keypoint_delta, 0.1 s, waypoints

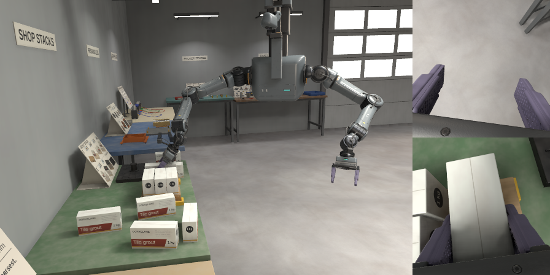R -298 565 1739, -64 77 -8, -14 0 99, 62. L 656 579 1466, -30 79 -54, -88 0 48, 94. Base. Camera 688, -1 22 98, 100 4 0

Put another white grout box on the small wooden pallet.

R499503497501501496499501505 L499500499499498500499500501 B500500500
